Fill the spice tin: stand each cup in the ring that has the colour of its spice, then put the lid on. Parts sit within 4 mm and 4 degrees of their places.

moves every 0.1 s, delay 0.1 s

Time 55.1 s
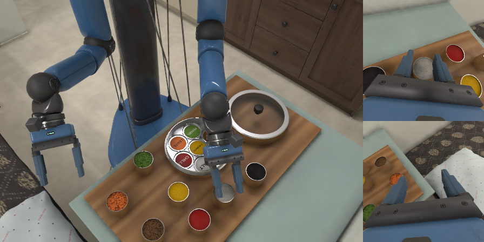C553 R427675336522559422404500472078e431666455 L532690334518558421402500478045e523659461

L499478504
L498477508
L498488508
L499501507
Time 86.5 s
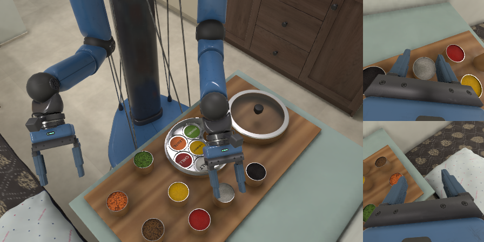C553 R427675336522559422404500472078e431666455 L532690334518558421403500478051e523659461

hold
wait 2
L500492501
L500484501500500500533
L499478504
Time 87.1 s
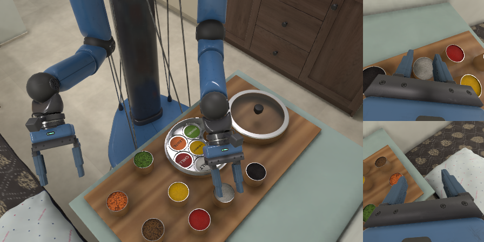C553 R427675336522559422404500472078e431666455 L532689334518558421403500478045e523659461

L498478507
L498489508
L499501506
L500504503
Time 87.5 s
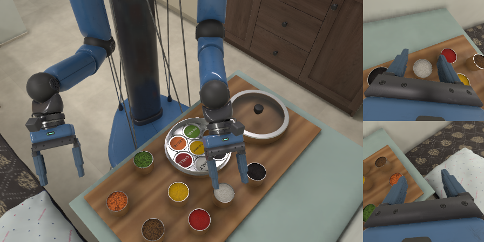C553 R427675336522559422404500472078e431666455 L531681337518558421403500478073e523659463

hold
hold
hold
L500506498
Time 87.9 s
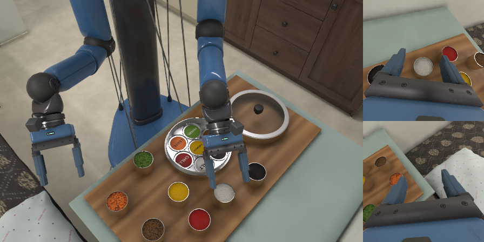C553 R427675336522559422404500472078e431666455 L531682338518558421403500478078e523660463

L501513495
L502515494
L502512494
L501509496
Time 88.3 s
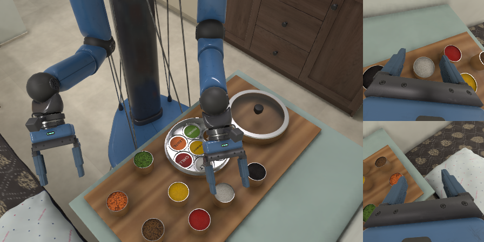C553 R427675336522559422404500472078e431666455 L532688336518558421403500478078e523659462

L500506498500500500467
L500503499
L500502499
hold
